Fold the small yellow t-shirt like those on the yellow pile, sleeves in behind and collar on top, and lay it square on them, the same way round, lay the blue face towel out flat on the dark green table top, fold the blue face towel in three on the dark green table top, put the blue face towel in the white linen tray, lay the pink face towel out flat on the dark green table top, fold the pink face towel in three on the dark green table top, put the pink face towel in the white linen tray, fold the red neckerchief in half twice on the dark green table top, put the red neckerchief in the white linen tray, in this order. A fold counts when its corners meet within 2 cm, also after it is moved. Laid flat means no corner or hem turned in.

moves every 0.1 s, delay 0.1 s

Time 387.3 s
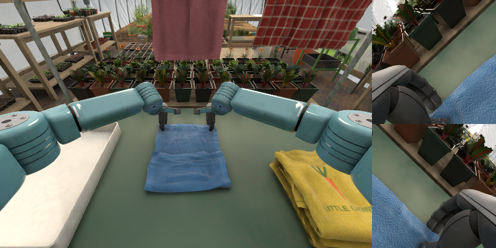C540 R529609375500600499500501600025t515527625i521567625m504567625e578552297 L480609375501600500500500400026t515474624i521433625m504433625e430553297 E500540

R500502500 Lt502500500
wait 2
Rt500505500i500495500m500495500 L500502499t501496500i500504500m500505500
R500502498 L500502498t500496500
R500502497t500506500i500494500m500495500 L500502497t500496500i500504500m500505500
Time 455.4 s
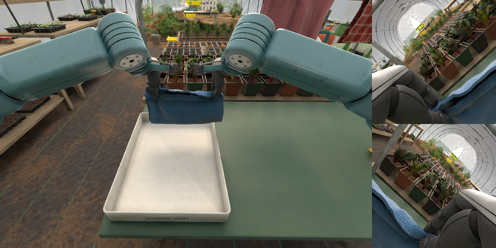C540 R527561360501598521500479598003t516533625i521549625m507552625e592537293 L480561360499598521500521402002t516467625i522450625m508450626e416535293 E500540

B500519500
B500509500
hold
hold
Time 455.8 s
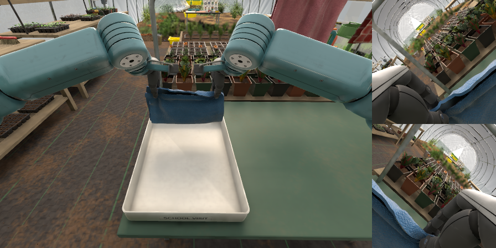C540 R527561360501598521500479598003t516533625i521549625m507552625e592537293 L480561360499598521500521402002t516467625i522450625m508450626e416535293 E500540

hold
hold
hold
hold
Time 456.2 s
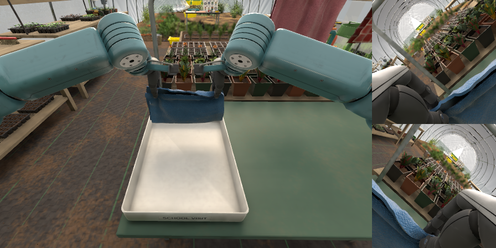C540 R527561360500598521500479598003t516533625i521549625m507552625e591537293 L479561360499598521500521402002t516467625i522450625m508450626e416535293 E500540

hold
hold
hold
hold
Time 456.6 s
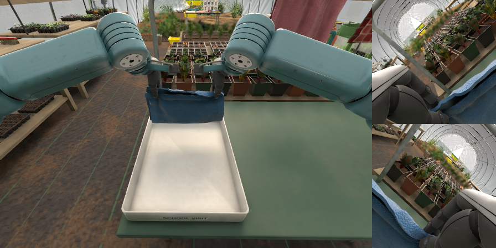C540 R527561360500598521500479598003t516533625i521549625m507552625e591537293 L479561360499598521500521402002t516467625i522450625m508450626e416535293 E500540

R500500506 L500501506
R500501513 L500502512
R500505519 L499505518
R500508522500499500500 L499507522
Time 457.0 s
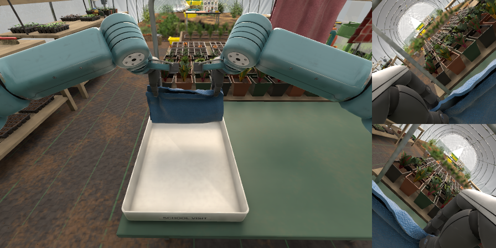C540 R527561363500598521500479598003t516533625i521549625m507552625e590537294 L479561363499598521500521402002t516467625i522450625m508450626e417535294 E500540

R500512522 L500512522500500499500
R501516520 L499516520
R500520516 L499519516
R500522513 L500522513
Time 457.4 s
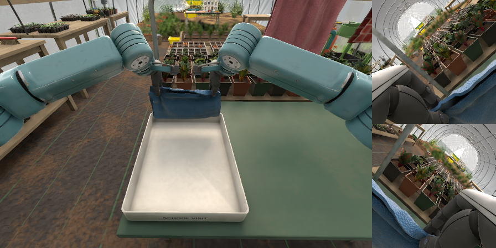C540 R527567372500598521499479598003t516533625i521549625m507552625e586539295 L479567372500598520501520402002t516467625i522450625m508450626e420538295 E500540

R500524510 L500524510
R500524506 L500525506
R500524498501500500500e505510498 L500523498501500500500e495509499
R500522490502500501500e511510496 L500521490503500500500
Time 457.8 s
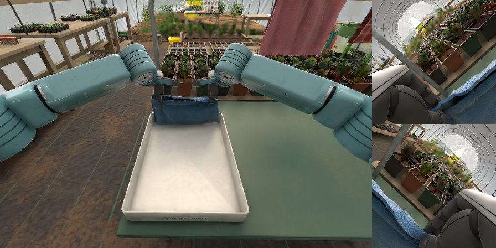C540 R527577376500598521499479598003t516533625i521549625m507552625e584545296 L479577376500598521501521402002t516467625i522450625m508450626e422544296 E500540

R501520484503500500500 L500520484504500500500
R501518481505500500500 L500519481504500500500
R500518480505500500500 L500518480505500500500
R500517480505500500500 L500517479505500500500
